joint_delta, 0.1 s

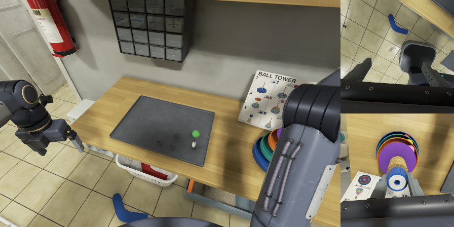R joints -8 35 -77 57 24 94 130, 429 -527 296, 0 0 -100, 9 100 0, 41. L joints 7 -6 -4 105 -20 77 -2, 327 353 250, 0 0 -100, 9 -100 0, 110. Torso joints 494. Base. Head 0 45. Camera 52 -1 691, 71 0 -71, 0 -100 0

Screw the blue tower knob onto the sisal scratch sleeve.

R494527448500546511728494 L500500500499500501500500 B500500500 E501500
